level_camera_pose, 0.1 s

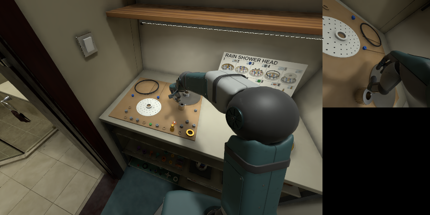R 87 513 583, 16 98 8, -39 -1 92, 13, tips 18 27 107, 18 67 107, 6 43 74. Base. Camera 581, 0 72 70, 100 0 0
R522628396516598508461499592013t500500500i500500500m500500500 B500500500

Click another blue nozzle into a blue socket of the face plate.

R510629403517598511453498588014
